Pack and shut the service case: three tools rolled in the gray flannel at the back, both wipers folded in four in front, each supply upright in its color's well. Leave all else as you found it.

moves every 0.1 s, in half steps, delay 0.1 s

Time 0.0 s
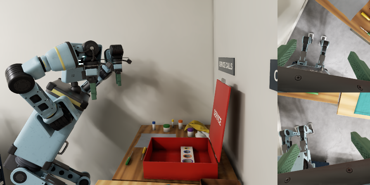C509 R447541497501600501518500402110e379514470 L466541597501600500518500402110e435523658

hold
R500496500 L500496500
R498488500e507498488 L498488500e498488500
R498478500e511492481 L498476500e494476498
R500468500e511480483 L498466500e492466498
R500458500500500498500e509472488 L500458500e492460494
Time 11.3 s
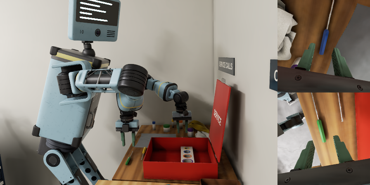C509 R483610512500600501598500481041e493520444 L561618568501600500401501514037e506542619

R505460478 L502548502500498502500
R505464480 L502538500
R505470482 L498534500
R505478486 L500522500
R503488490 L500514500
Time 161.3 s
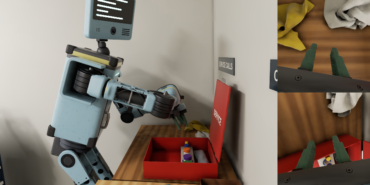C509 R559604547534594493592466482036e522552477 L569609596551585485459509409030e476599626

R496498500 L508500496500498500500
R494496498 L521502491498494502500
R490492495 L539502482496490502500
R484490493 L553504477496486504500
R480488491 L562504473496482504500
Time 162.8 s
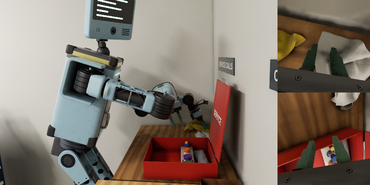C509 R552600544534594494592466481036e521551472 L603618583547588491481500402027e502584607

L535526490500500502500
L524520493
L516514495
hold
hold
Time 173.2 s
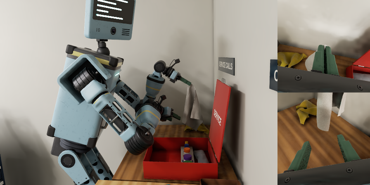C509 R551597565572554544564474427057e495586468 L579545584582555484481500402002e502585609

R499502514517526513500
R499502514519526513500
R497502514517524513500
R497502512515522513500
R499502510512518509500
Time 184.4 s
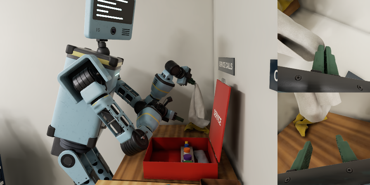C509 R558599568574551543550500414051e490592475 L587545594568550554534414538002e504577584

L502502502500488500500
R502500500
hold
L500500500
hold
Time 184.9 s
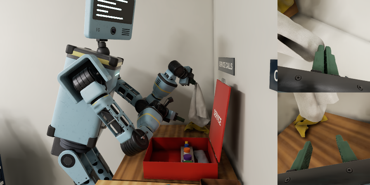C509 R559599567574550544551500414051e490591474 L587545595562550560530414540002e505575583

hold
hold
hold
hold
hold
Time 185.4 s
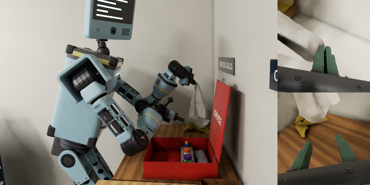C509 R559599567574550544551500414051e490591474 L587545595562550560530414540002e505575583

hold
hold
hold
hold
hold
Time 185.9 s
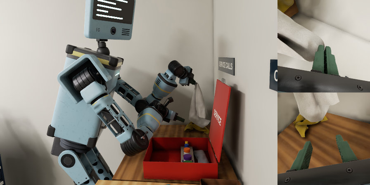C509 R559599567574550544551500414051e490591474 L587545595562550560530414540002e505575583

hold
hold
hold
hold
hold
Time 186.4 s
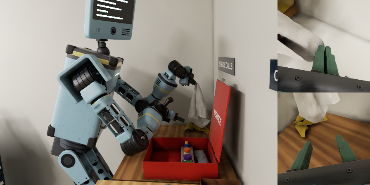C509 R559599567574550544551500414051e490591474 L587545595562550560530414540002e505575583

hold
hold
hold
hold
hold
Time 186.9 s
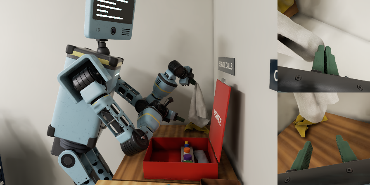C509 R559599567574550544551500414051e490591474 L587545595562550560530414540002e505575583

hold
hold
hold
hold
hold
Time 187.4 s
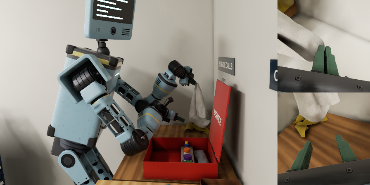C509 R559599567574550544551500414051e490591474 L587545595562550560530414540002e505575583

hold
L500500500502502502500
L500500500506506506500
L500500500511510511500
L500500500517514517500
L500500500521516519500
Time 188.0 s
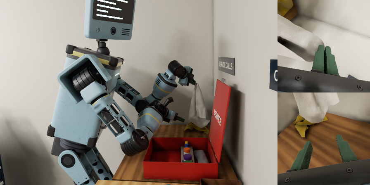C509 R559599567574550544551500414051e490591474 L587545595563550560537413533002e505575583

L500500500521516519500
L500500500521516521500
L500500500521518521500
L500500500521518521500
L500500502521518521500
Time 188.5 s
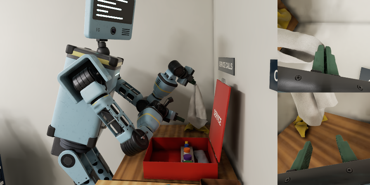C509 R559599567574550544551500414051e490591474 L587545595562550560557418509002e507575587

L500498500523516519500
L500500500523516519500
L500500500521518521500e509496521
L502500500521518521500
L500500500521518521500
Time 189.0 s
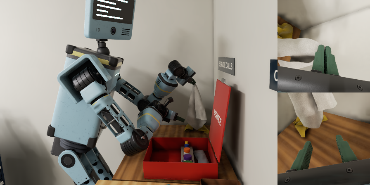C509 R559599567574550544551500414051e490591474 L587545595562550560571432483002e508575591

L500502500521516521500
L500498500521516519500e502500502
L500500500521518519500e498502492
L500500500521518521500
L500498500521518521500
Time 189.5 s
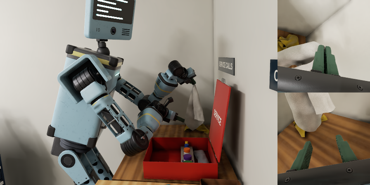C509 R559600567574550544551500414051e490591474 L587545595563550560578452459002e509574593

L500500500521516521500e500500500
L500502500521516519500e495502490
L500500500521516519500
L500498500519516517500
L500500500515512515500
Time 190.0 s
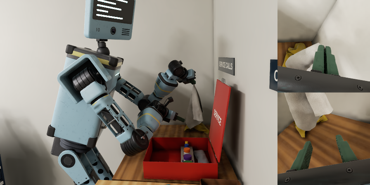C509 R559599567574550544551500414051e490591474 L587545595562550560576477440002e509574593

L500500500510508509500
hold
L500500500502500502500
L500500500
L500500500500500500500
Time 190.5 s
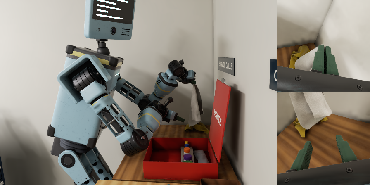C509 R559599567574550544551500414051e490591474 L587545595562550560575485435002e510574594

hold
hold
hold
hold
hold
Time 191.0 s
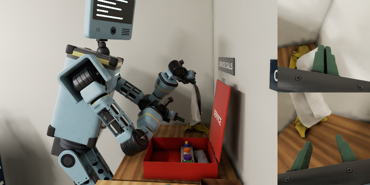C509 R559599567574550544551500414051e490591474 L587545595562550560575485435002e510574594

hold
hold
hold
hold
hold
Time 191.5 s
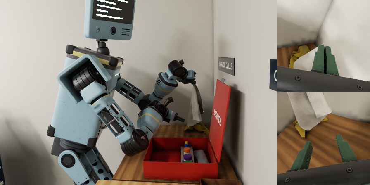C509 R559599567574550544551500414051e490591474 L587545595562550560575485435002e510574594

hold
hold
hold
hold
hold
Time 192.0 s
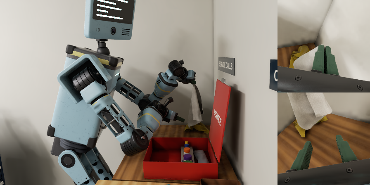C509 R559599567574550544551500414051e490591474 L587545595562550560575485435002e510574594

hold
hold
hold
hold
hold
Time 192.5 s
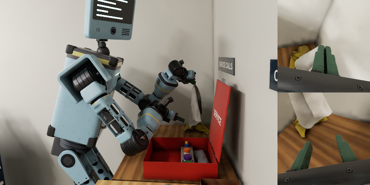C509 R559599567574550544551500414051e490591474 L587545595562550560575485435002e510574594

hold
hold
hold
hold
R502502506500502498497
